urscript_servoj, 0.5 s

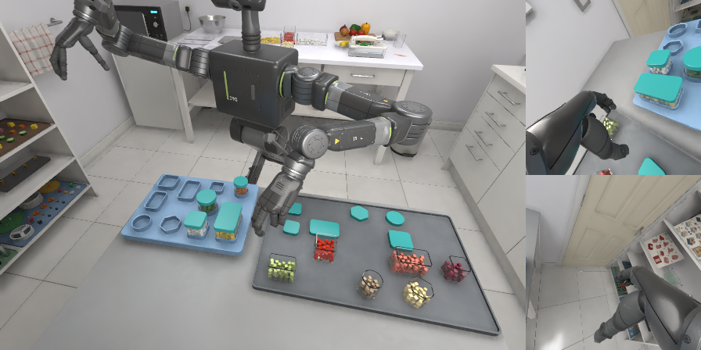R joints 120 64 -71 110 -98 110 -121, 412 -337 370, 0 0 -100, 94 -34 0, 96, tips 15 -12 123, 21 106 124, 4 106 125, -13 107 122, -28 104 102. L joints 84 80 -78 120 72 -61 32, 444 326 121, 0 0 -100, -98 21 0, 72, tips 15 -3 124, 24 -90 125, 7 -91 125, -10 -40 65, -21 -39 59. Torso joints 277. Base. Camera 832 528 644, -66 -39 -65, -51 86 0
servoj([2.1031, 1.1237, -1.2451, 1.9168, -1.7114, 1.9251, -2.1147]) # right
rq_move(0) # right
set_thumb([0.015, -0.012, 0.123]) # right
set_index([0.021, 0.106, 0.124]) # right
set_middle([0.004, 0.106, 0.125]) # right
set_ring([-0.013, 0.107, 0.122]) # right
set_little([-0.028, 0.104, 0.102]) # right
servoj([1.4717, 1.3924, -1.3673, 2.0973, 1.2484, -1.0705, 0.5603]) # left
rq_move(64) # left
set_thumb([0.015, -0.003, 0.124]) # left
set_index([0.024, -0.090, 0.125]) # left
set_middle([0.007, -0.091, 0.125]) # left
set_ring([-0.010, -0.040, 0.065]) # left
set_little([-0.021, -0.039, 0.059]) # left
set_torso([0.277])
set_base([0.000, 0.000, 0.0000])

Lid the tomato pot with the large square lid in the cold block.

servoj([1.4152, 1.7133, -1.3548, 1.8608, 1.9196, -1.0106, -0.5521]) # left
rq_move(65) # left
set_thumb([0.015, -0.004, 0.124]) # left
set_ring([-0.010, -0.040, 0.066]) # left
set_base([0.000, 0.000, -0.0001])
